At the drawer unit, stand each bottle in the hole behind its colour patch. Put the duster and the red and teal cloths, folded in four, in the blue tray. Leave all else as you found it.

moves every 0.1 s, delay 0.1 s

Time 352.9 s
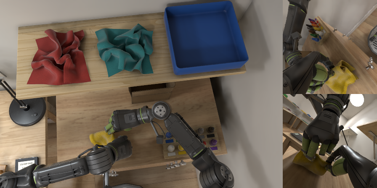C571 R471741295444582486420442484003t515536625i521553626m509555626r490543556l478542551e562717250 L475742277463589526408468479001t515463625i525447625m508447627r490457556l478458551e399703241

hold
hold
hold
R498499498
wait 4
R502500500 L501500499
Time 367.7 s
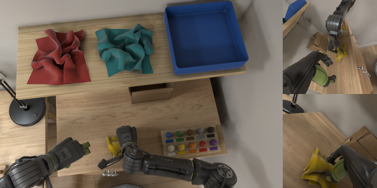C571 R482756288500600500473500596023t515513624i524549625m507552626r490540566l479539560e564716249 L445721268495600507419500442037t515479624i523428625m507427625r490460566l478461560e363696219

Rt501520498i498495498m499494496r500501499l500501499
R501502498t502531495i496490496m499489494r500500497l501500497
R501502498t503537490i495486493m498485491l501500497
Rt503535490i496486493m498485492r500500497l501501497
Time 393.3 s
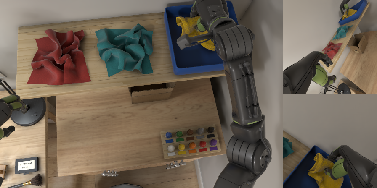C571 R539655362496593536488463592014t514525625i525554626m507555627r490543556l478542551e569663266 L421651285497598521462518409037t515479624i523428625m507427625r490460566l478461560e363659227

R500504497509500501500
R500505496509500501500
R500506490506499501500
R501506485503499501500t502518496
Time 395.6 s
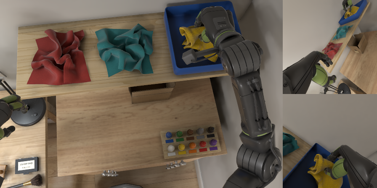C571 R541652353495593536487464592013t514525625i524553626m507554626r490543556l478542551e575665262 L421651285497598521462518409037t515479624i523428625m507427625r490460566l478461560e363659227

R500490495493501499500
R500491495495500499500
R500493496496500499500
R500495497497500499500
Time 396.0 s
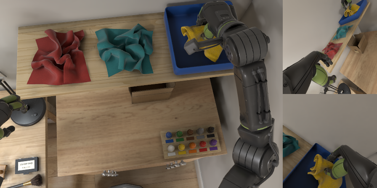C571 R541648351496596527487473596013t514525625i524553626m507554626r490543556l478542551e571659265 L421651285497598521462518409037t515479624i523428625m507427625r490460566l478461560e363659227

hold
hold
R499499498
hold
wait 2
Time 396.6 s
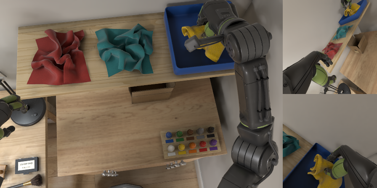C571 R542647351497597524487476596013t514525625i524553626m507554626r490543556l478542551e570658265 L421651285497598521462518409037t515479624i523428625m507427625r490460566l478461560e363659227

hold
R499499500
R499499502501500500500
R498500504503500500500
R498501506503500501500
R498501509504500501500
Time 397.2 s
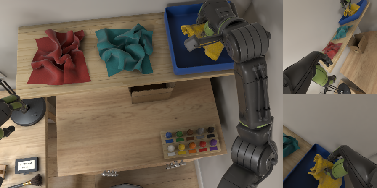C571 R541648352497596526487474596013t514525625i524553626m507554626r490543556l478542551e569658265 L421651285497598521462518409037t515479624i523428625m507427625r490460566l478461560e363659227

R497501510505500501500
R497501508504500500500
R498501506503500500500
R498500504503500500500
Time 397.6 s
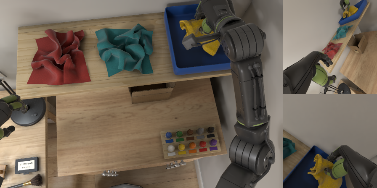C571 R540649357496595531488468594013t514525625i524553626m507554626r490543556l478542551e569660266 L421651285497598521462518409037t515479624i523428625m507427625r490460566l478461560e363659227

R499499502
Rm499490496
hold
hold
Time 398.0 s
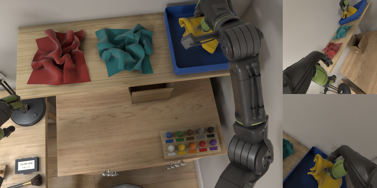C571 R540649359496594534488466593013t514525625i524553626m507554627r490543556l478542551e569661266 L421651285497598521462518409037t515479624i523428625m507427625r490460566l478461560e363659227

Rt502520495
hold
R499499498t502517496i499494498m499493496r500500501
Rt501507498i500506500m500505498r500499502l501498502
Rt501496499i501520501m500513498r500499505l500499504
Rt501492499i500523500m500516499r500498505l500499505
Rt500491500i499517498m500518499l500499504
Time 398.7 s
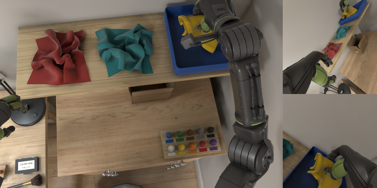C571 R540649359496594534488466593027t515523624i525566627m507564625r490542560l478540554e569661266 L421651285497598521462518409037t515479624i523428625m507427625r490460566l478461560e363659227

Rt500494500i499507498r500500502l500500502
Rt500498500i499501499m500505500r500500502l500500502
Rt500501500i500499500m500499500r500500502
Rr500500502
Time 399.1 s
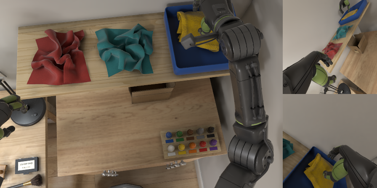C571 R540649359496594534488466593046t515516624i524577625m507578625r490541563l478540558e569661266 L421651285497598521462518409037t515479624i523428625m507427625r490460566l478461560e363659227

Rr500500502l501500501
hold
Rr500499501
Rr500499501l500499501
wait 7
R499500500499500500500t500512500i500488500m500489500
R498501501498500500500
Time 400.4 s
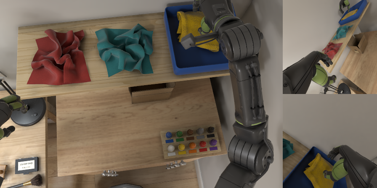C571 R540649359496594534488466593043t515518624i524576625m507576625r490540566l478539560e569661266 L421651285497598521462518409037t515479624i523428625m507427625r490460566l478461560e363659227

R496503502497500500500t500512500i500488500m500488500
R495505502495500500500t500508500i500492500m500492500
R494507504493500499500t500506498i499496499m500497499r500500499l501500499
R494508505492500499500t500503500i500495500m500496500r500501500l501500500
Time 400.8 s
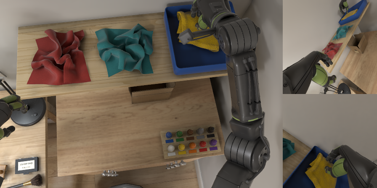C571 R539652360496596528488472595014t515532625i524561625m507561625r490540566l478539560e566660267 L421651285497598521462518409037t515479624i523428625m507427625r490460566l478461560e363659227

R493508505492500499500t500505498i499497499m500497499
R493508505492501499500t501514495i499493497m499493497r500500498l500501498
R495506504493501499500t500502500i500499500m500499500r500499500l500501500
R496505502495500499500t501507498i500496499m500496499r500500498l500500499
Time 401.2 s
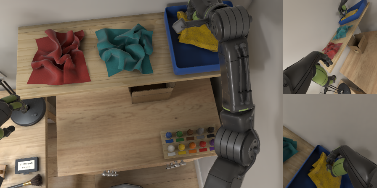C571 R536656363497599515488485598000t516543621i523555623m506556623r490540565l479539558e558655271 L421651285497598521462518409037t515479624i523428625m507427625r490460566l478461560e363659227

R497503501497500499500t499494503i501502502m500501502r500500501l500500501
R498501500498500499500t500502500i500499500m500499500r500501500
R499500499t499494502i500503501m500503501r500500501l500500501
Rm500502501r500500501
